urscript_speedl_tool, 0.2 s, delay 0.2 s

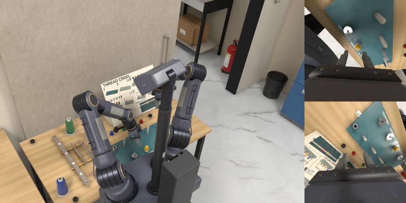R 111 1254 1473, -7 100 0, 5 0 -100, 50. L 10 1313 1208, 38 92 4, -11 0 99, 44. Base. Camera 1436, 4 64 77, 100 -7 0

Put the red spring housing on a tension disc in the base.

speedl(in_tool([-0.100, -0.046, 0.106, -0.08, -0.18, -0.60]), a=5) # right
rq_move(127) # right
speedl(in_tool([0.195, -0.037, -0.138, -0.24, 0.19, -0.69]), a=5) # left
rq_move(153) # left
set_base([0.000, 0.000, 0.00])
